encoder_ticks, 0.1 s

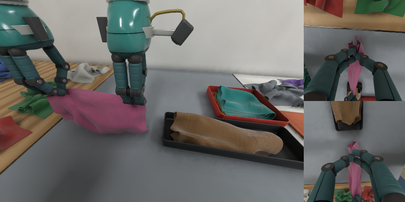R joints 91 19 -73 93 -97 90 91, 364 85 116, -1 0 -100, -100 -3 1, 0, tips 0 -9 145, 12 3 146, -12 4 147. L joints 85 83 -86 126 -89 73 62, 356 278 116, -2 0 -100, 100 4 -2, 0, tips 0 10 145, 12 -4 147, -12 -2 147. Torso joints 481. Base. Head 12 38. Camera 192 18 249, 77 16 -62, 21 -98 0
3081,2259,1221,3111,949,3077,3079,0,0,-9,145,12,3,146,-12,4,147,3020,2998,1074,3480,1033,2873,2758,0,0,10,145,12,-4,147,-12,-2,147,481,0,0,2048,2185,2481

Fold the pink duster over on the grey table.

3071,2253,1217,3072,951,3067,3043,0,0,5,138,12,-7,141,-12,-8,141,3009,2976,1071,3443,1032,2868,2741,1,0,-5,138,12,8,141,-12,11,140,481,0,0,2048,2186,2481
